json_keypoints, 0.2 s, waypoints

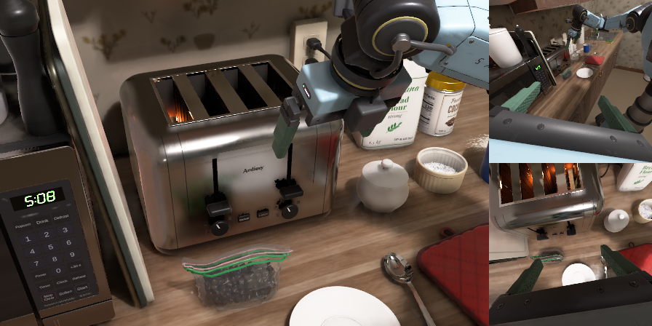R 335 -486 255, 32 -30 -90, -68 -73 0, 110. L 436 103 365, -12 -92 -36, -90 25 -35, 110. Camera 205 31 593, 34 -74 -58, -91 -41 -1
{"right": {"points": [296.9, -450.6, 363.1, 379.4, -438.8, 255.0, 290.8, -533.9, 255.2]}, "left": {"points": [451.0, 213.6, 408.1, 377.8, 119.2, 342.2, 495.2, 86.2, 387.2]}}

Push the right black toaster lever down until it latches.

{"done": true}
